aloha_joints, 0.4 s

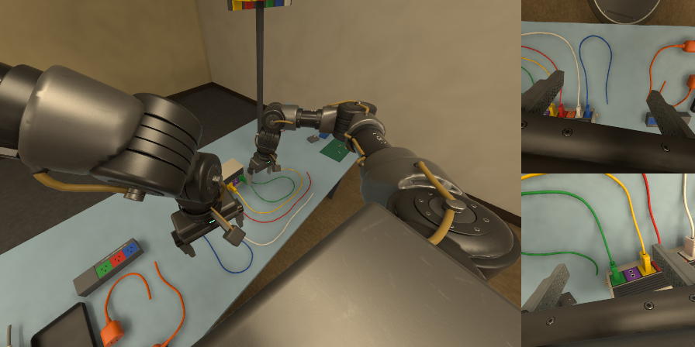R joints 77 48 -85 94 -76 -6 126, 540 -330 151, 9 15 -99, -14 98 13, 110. L joints 135 -14 -110 120 -41 23 -134, 312 -56 330, 0 0 -100, 0 100 0, 110. Torso joints 788. Base. Head -34 47. Camera 116 -45 723, 56 -38 -73, -57 -82 0
[2.349, -0.242, -1.925, 2.095, -0.723, 0.399, -2.338, 1.00, 1.347, 0.845, -1.492, 1.648, -1.325, -0.111, 2.200, 1.00, 0.788, 0.000, 0.000, 0.000, -0.602, 0.824]

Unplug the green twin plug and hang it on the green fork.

[2.348, -0.243, -1.925, 2.095, -0.723, 0.398, -2.337, 1.00, 1.475, 0.755, -1.622, 1.610, -1.340, -0.144, 2.210, 1.00, 0.788, 0.000, 0.000, 0.000, -0.602, 0.824]
